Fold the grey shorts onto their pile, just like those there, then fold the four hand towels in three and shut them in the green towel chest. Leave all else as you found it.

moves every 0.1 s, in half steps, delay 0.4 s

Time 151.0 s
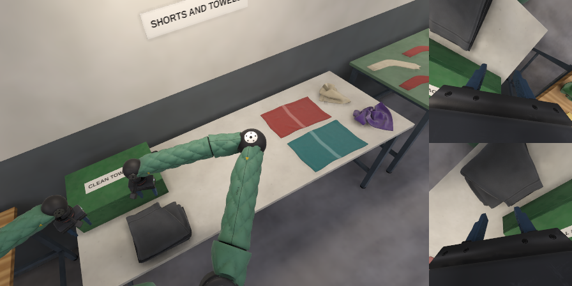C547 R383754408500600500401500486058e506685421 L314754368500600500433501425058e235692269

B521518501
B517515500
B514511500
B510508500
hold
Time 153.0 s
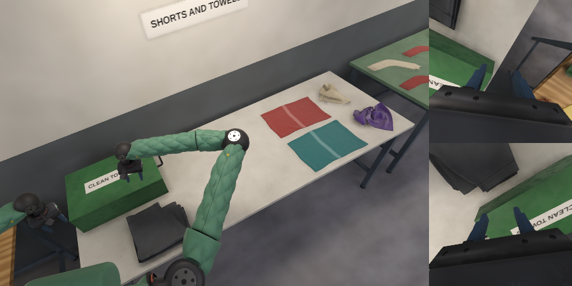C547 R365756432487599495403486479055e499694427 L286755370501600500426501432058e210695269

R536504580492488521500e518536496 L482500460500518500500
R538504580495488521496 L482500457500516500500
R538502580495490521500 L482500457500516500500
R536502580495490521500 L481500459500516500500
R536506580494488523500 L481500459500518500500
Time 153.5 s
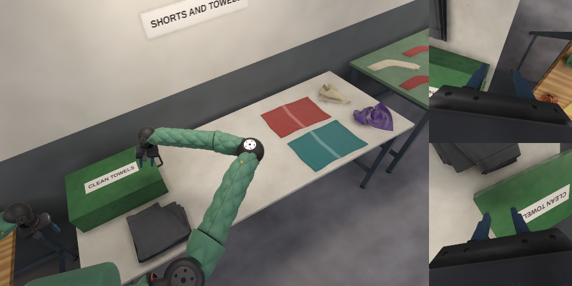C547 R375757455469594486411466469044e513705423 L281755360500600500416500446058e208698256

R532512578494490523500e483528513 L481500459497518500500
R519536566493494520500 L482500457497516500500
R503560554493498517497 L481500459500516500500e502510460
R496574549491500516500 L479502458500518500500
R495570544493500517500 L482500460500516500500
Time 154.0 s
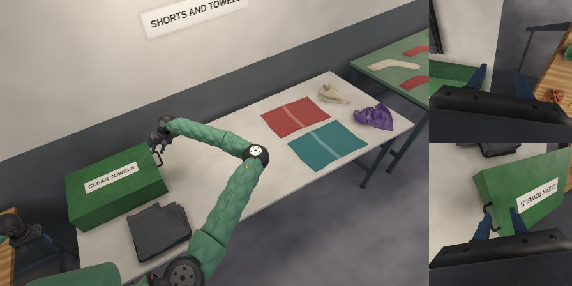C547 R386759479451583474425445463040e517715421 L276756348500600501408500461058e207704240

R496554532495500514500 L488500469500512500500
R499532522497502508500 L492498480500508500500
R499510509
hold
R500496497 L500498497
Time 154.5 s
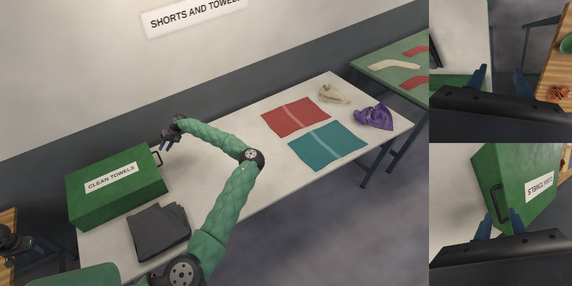C547 R387776494439572467436431466037e511726425 L271757338500600500403500475058e208708227

L500498497
hold
hold
hold
R500496497
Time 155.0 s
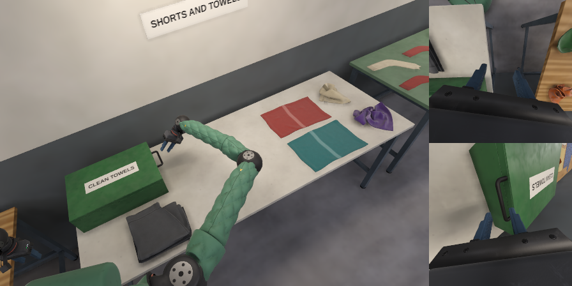C547 R386779496438571467437429467037e511727425 L270757336500600500402500478058e208708226

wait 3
R496500495
R491506491
R482516487e476504512
R475524484
R470528483
R473530483
R473528483
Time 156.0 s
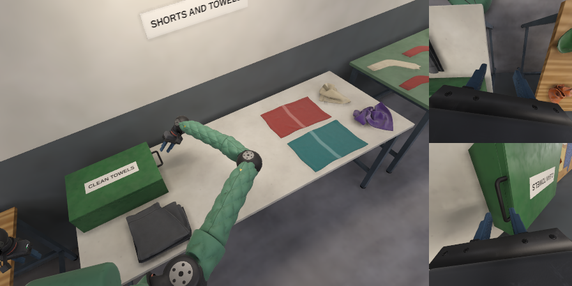C547 R385780495438571467437429467037e510728425 L270757336500600500402500478058e208708226

R473526483
R479520485
R487510491
hold
hold
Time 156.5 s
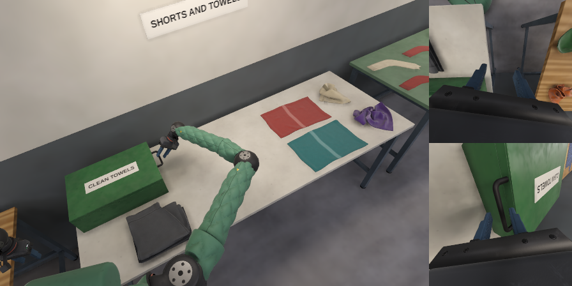C547 R377789491438571467437429467037e506731427 L270757336500600500402500478058e208708226

R501498498500500500496
R501498498
R501498498500500500496
R501496498500500500496
R502496497500500500496
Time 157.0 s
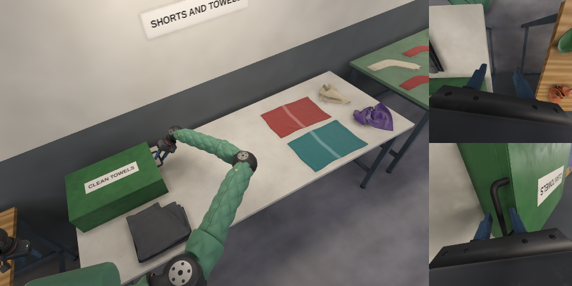C547 R374792490438571467437429467037e505731428 L270757336500600500402500478058e208708226

R502496497500500500496
R501498498500500500496
hold
hold
R501496498500500500496
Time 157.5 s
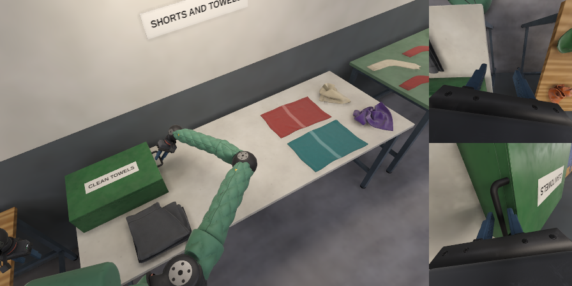C547 R374792490438571467437429467028e505731428 L270757336500600500402500478058e208708226

hold
R500496497500500500496
hold
R501498498502500501495
hold
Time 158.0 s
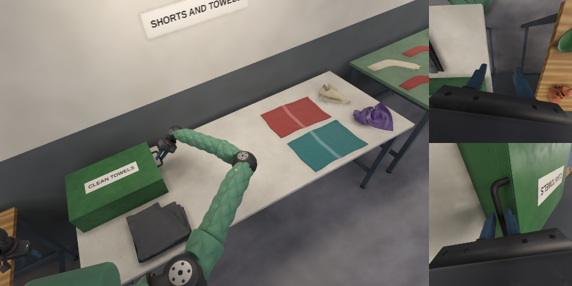C547 R374792490438571467437429467021e505731428 L270757336500600500402500478058e208708226

R504498498500500500500
R504498498500500500497
R503498500500500500497
R503500500500500500497
hold
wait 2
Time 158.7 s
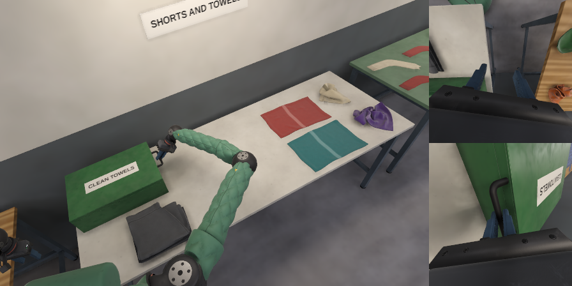C547 R374791490437571467438429467012e505732428 L270757336500600500402500478058e208708226

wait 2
R504496498
R504490498
R504478498e488492506
R501464498e488482506
R501458498e488484506
R501458498e484494508
R501460498
R500462497
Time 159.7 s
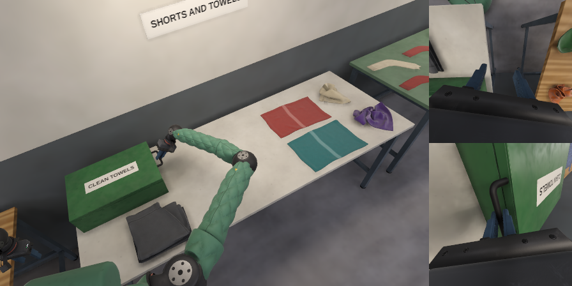C547 R374790490438571467438429467012e505731428 L270757336500600500402500478058e208708226

R500464497
R500462497
R498462496
R500462497
R500468497
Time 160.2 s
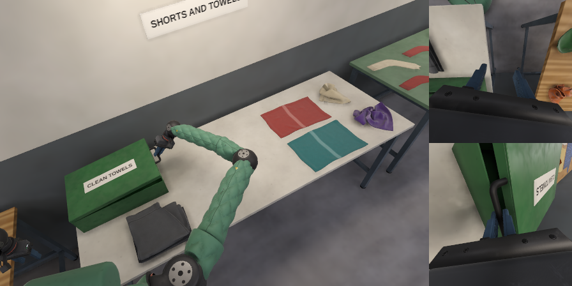C547 R373780489438571467438429467012e506727427 L270757336500600500402500478058e208708226

R501478498
R501486498
hold
hold
hold
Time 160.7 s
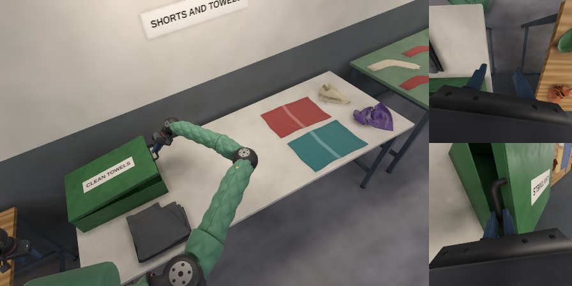C547 R373774489438571467437429467012e506725427 L270757336500600500402500478058e208708226

R501482498
R498468496e484488508 Le499498514
R495446494e480482510
R489426492e477478511
R485418489e479476509
R482418487e475476511
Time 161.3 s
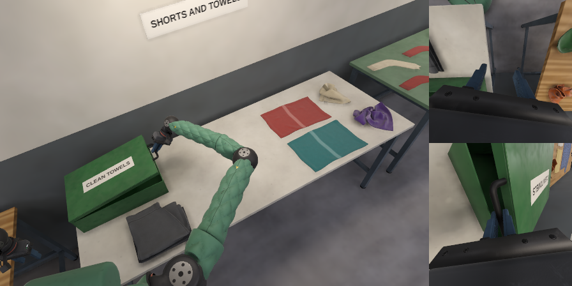C547 R372771489438571467438429467012e506723427 L270757336500600500402500478058e208708226

R479418488500500500497e472476512
R476418485e469476512
R475422484e470474510
R473422483499500502500e466476513
R470424480e463474513
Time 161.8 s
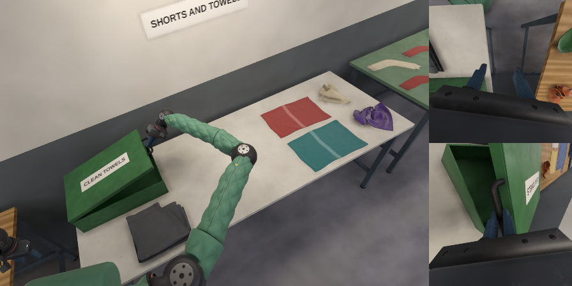C547 R369753487438571467437430467012e504715428 L270757336500600500402500478058e208708226

R465424480e461476513
R464426479e458476514
R462430477e459474512
R459428475e457472511
R457432474e455474511
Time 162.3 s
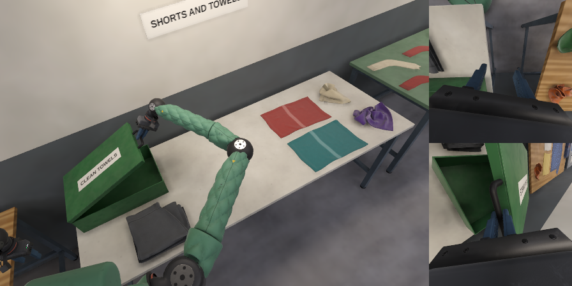C547 R363735484438571467437430467012e500709429 L270757336500600500402500478058e208708226

R454432474e452476512
R453434473e449474512
R451438472e451474509
R451440472
R448442470
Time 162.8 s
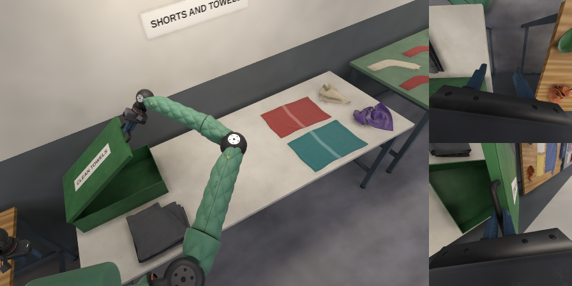C547 R352715478438571467437430467012e491699431 L270757336500600500402500478058e208708226

R446444468
R445446467
R445448467e441474506
R457464474e452480505
R471480482e461492506
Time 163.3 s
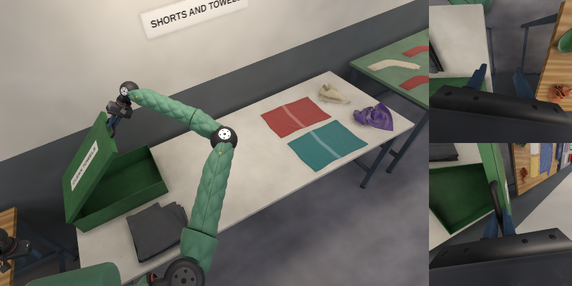C547 R340698472438571467437430467012e481690432 L270757336500600500402500478058e208708226

R485492489e474502506
R493500493e478506506
Re484508505
hold
R495502494
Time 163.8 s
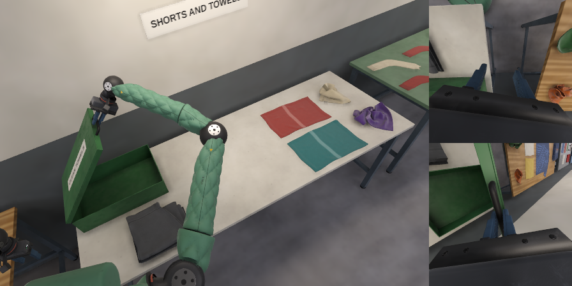C547 R330687466438571467437430467012e474685432 L270757336500600500402500478058e208708226

R490494490
R482484487
R466470478
R451456472
R443452466e433472501
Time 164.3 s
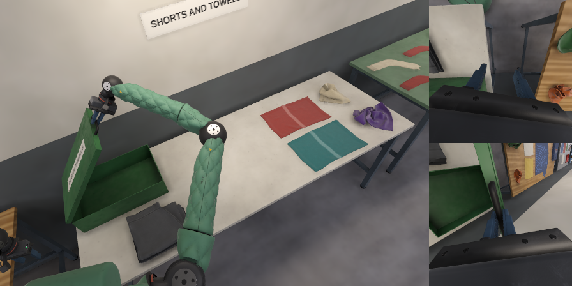C547 R330687466438571467437429467012e473685432 L270757336500600500402500478058e208708226

R440454464500500503497
R440456464
R440460464
R438462463500498500500e424480496
R437464461e423478494
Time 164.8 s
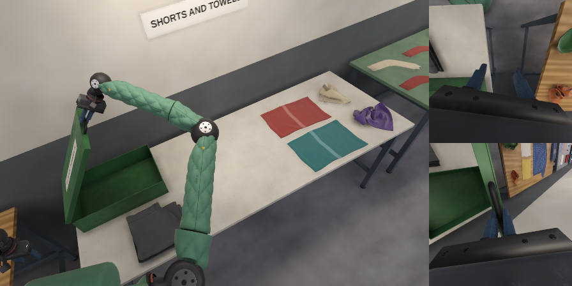C547 R318678460438571467437430467012e462677431 L270757336500600500402500478058e208708226

R435466460e421482492
R437470461e421488492
R435472460e420490491
R435476460e418490490
R435478460e421492487
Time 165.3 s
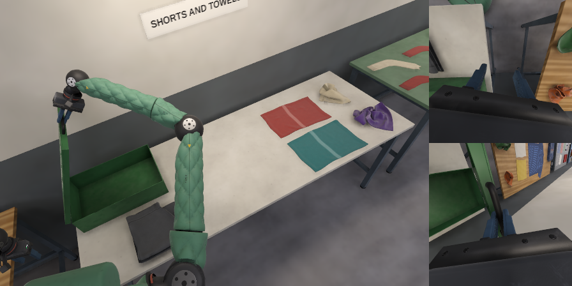C547 R303668452438571467437430467012e450671430 L270757336500600500402500478058e208708226

R433480459e417492484
R432484458e416494483
R432486458e414498482
R433490459e415502480
R433492459e415502478
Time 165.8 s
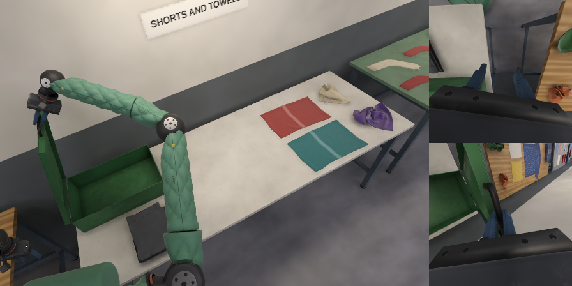C547 R284661443438571467437430467012e433665426 L270757336500600500402500478058e208708226

R433496459e413504477
R430498457e410506474
R432500458e410510471
R430504457e409512469
R432506458e410514467
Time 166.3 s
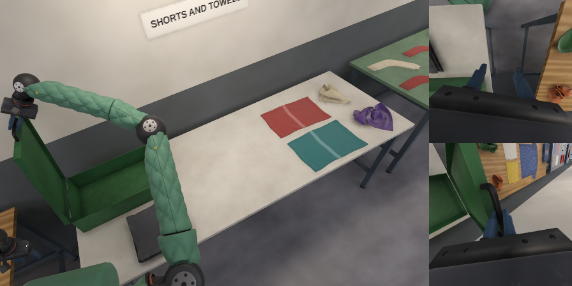C547 R264656432438571467437430468012e412660419 L270757336500600500402500478058e208707226

R435510460e413516467
R454510469e428518473
R475510480e447518481
R493508490
R502506494
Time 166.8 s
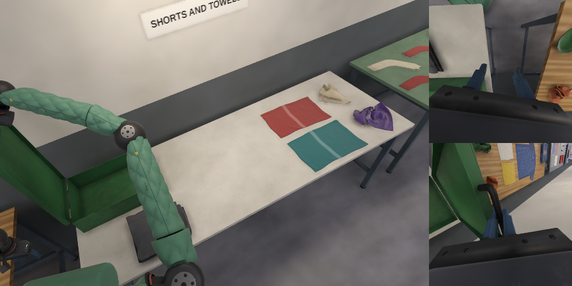C547 R244656421437571467437429468012e394659411 L269757336500600500402500478058e208707226

hold
hold
hold
R504506495500498500510
R505504496500498500503
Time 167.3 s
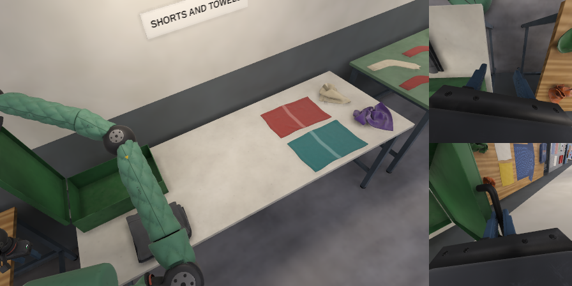C547 R238656419437571467437429468012e391659409 L270757336500600500402500478058e208707227

R507504497500498500511
R506498502
R506500505500500500515
R505496504
hold
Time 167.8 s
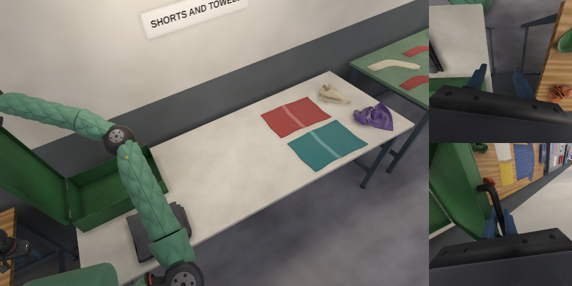C547 R238657418437571467437429468022e390659409 L269757336500600500402500478058e208707226

R504496501
hold
hold
hold
hold
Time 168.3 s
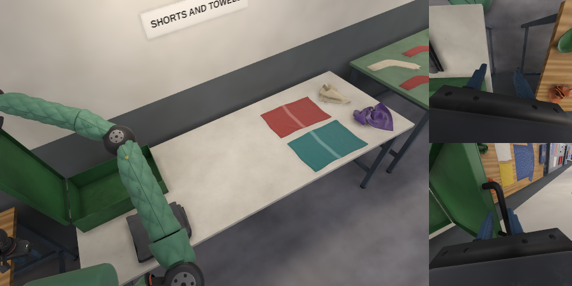C547 R238656419437570466437429468030e390660409 L270757336500600500402500478058e208707227

hold
R510498500
hold
R508498499
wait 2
R501498496
R497500493
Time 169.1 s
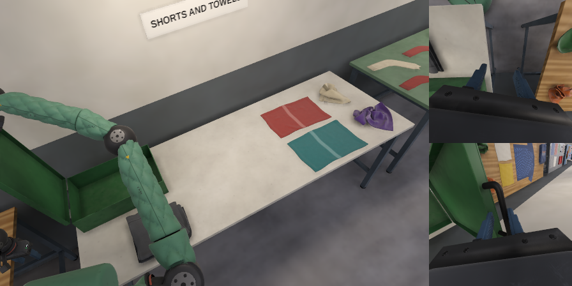C547 R239656419437570467437429468030e391660409 L270757336500600500402500478058e208707227

R488502489
R481504486
R477504484
R479506485
R485504489
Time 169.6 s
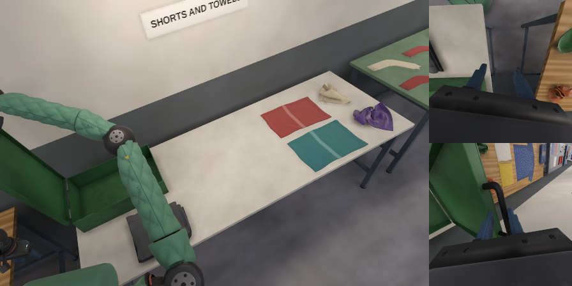C547 R238657418437570467437429468030e390660409 L270757336500600500402500478058e208707227

R493504493
hold
R504502498500498500500
hold
hold
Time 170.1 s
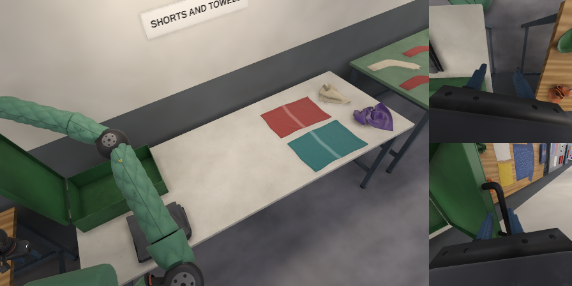C547 R231658415437571467437429467031e384660406 L269757336500600500402500478058e208707227

R501502496
R495504494
R488504489
R484506488
R481506486
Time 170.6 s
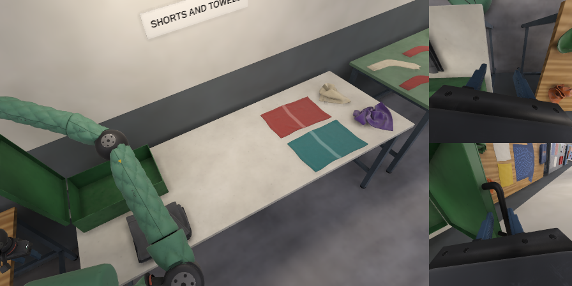C547 R231658415438571467437429467031e383660405 L270757336500600500402500478058e208707227

R479508485
R482506484
R487506488
hold
hold
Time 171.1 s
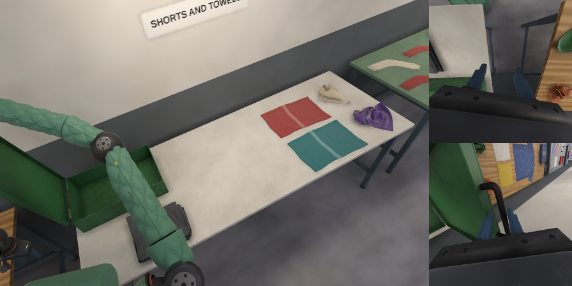C547 R227659412438571467437430467030e378661402 L270757336500600500402500478058e208707227

hold
hold
R512498501499500502503
R526490509499500502504
R551468522e517494507
R571446532500500500500
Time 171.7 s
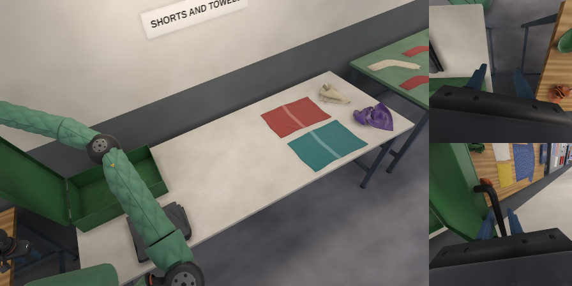C547 R225659411438571467437430467030e376661401 L270757336500600500402500478058e208707227

R583430536
R582442530
R584480521502500497500
R588516515502500494500
R597534513503500492500e578510542
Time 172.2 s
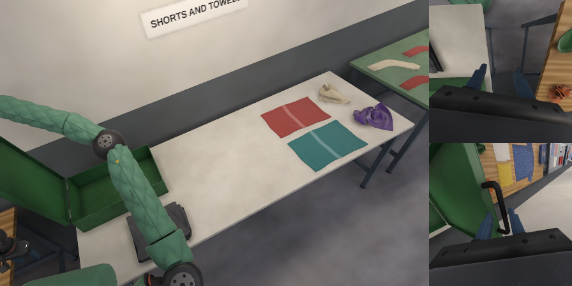C547 R232654416438571467437429467034e384658404 L269757336500600500402500478058e208707227

R599536513503500492500e579510538
R601532511502498494500e577512534
R599534513502498494500
R598534512503500492500
R596536511503500492500
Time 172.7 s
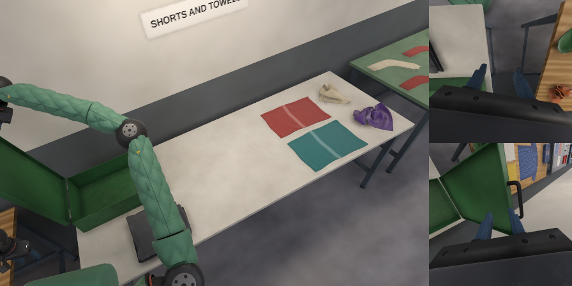C547 R258652422440574469434433466034e411655416 L269757336500600500402500478058e208707226

R598536512503498492500e572518520
R597534513503498492500e570518516
R599534513503500492500e571520515
R598536512503500492500e572522513
R592540505504500491500e563520509
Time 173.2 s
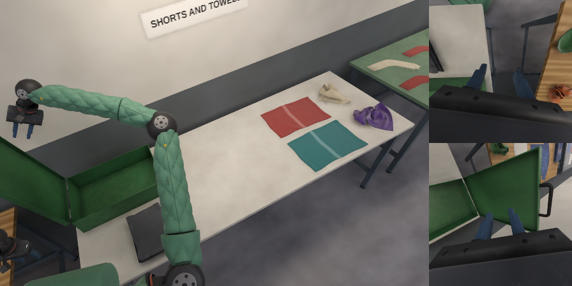C547 R282661426444578471431437464034e432658422 L270757336500600500402500478058e208707226

R589550500505500489500e560520506
R585562495508498486500e554520504
R580564492507498483500e548516502
R579566490507500483500e546514501
R581566490509500484500e547516500
